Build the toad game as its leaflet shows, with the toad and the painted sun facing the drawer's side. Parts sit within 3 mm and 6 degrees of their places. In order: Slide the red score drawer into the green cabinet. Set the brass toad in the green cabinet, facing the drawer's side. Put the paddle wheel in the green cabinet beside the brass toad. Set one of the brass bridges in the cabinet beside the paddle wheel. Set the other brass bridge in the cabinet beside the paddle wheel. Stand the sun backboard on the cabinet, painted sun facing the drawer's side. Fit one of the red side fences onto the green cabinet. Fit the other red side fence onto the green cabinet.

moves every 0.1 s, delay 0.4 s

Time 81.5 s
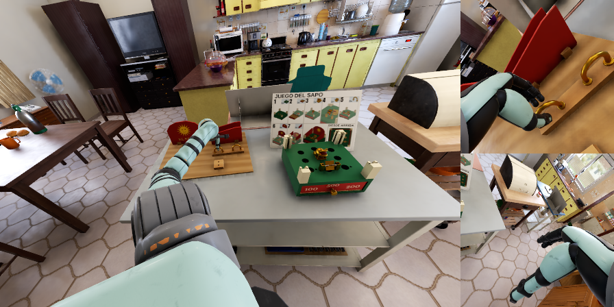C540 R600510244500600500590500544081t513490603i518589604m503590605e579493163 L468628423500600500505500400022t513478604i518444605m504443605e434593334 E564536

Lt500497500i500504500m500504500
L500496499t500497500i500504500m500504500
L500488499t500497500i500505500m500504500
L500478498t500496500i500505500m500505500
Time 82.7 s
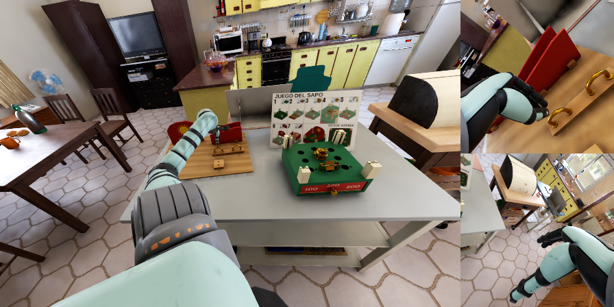C540 R600510244500600500590500544081t513490603i518589604m503590605e579493163 L473613420500600501505501400000t513467604i518457606m504457605e434589337 E564536

L540475473500501500500t501495499i500503499m500501500
L541480472
L542485470500501499500
L543489470t501496499i500501500
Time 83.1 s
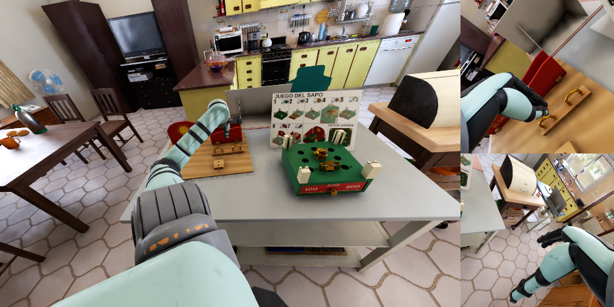C540 R600510244500600500590500544081t513490603i518589604m503590605e578493163 L488600410500600503504503400000t512466604i517459605m504459605e437584341 E564536

L544493470500501499500t501497499
L544497469501501500500
L544498469
L544499470500501499500t500496498m500501499e535490512
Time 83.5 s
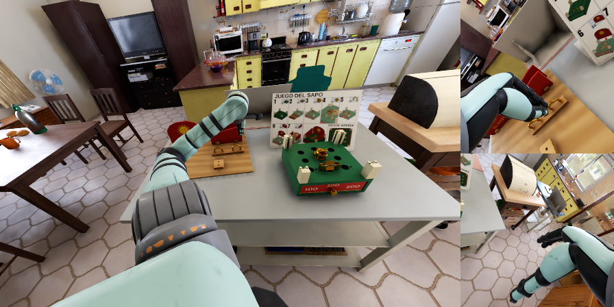C540 R600510244500600500590500544081t513490603i518589604m503590605e578493163 L504594399500600504503504400000t512466605i518459605m503459605e441579346 E564536

L544500470e540498510
L544501469500501499500i500503499e545503507
L545502469501501499500t501496499e547500505
L545502469e545490504
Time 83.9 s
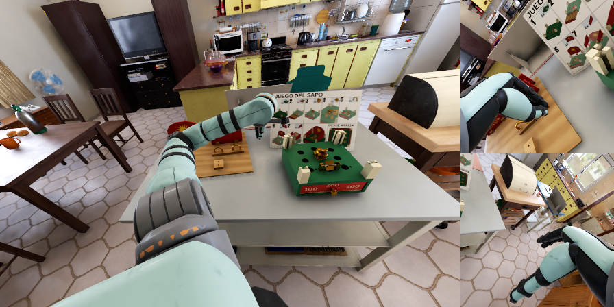C540 R600510244500600500590500544081t513490603i518589604m503590605e578493163 L526593385499600505502505400000t512466605i518458606m503459605e456568354 E564536

L543504468500501499500i499503499e545486502
L542505470500501499500e545487499
L537508474501501499500e541490496
L530510478e533494495
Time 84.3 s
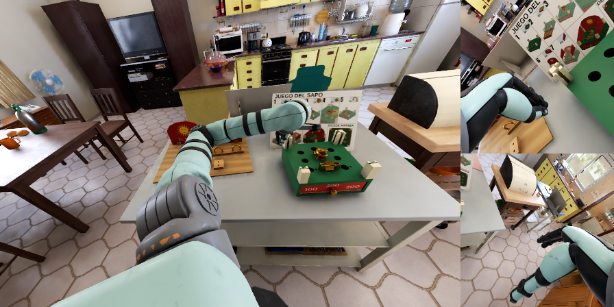C540 R600510244500600500590500544081t513490603i518589604m503590605e578493163 L545595373500600507501507400000t512465604i518458605m503459605e475566356 E564536

L518513486e521503495
L508514493e509509497
L501508497
hold
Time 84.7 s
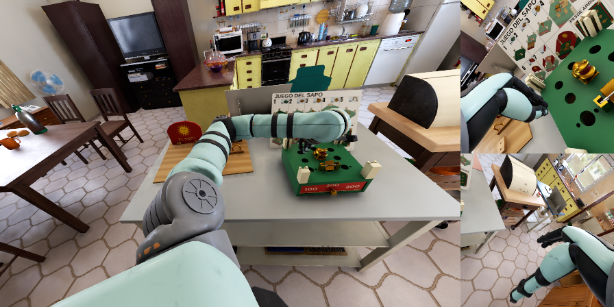C540 R600510244500600500590500544081t513490603i518589604m503590605e578493163 L561597362500600508500508400000t512465604i518458605m503459605e489562356 E564536

hold
hold
L489496506i500502499
L476494515t500500499i500498500m500497500
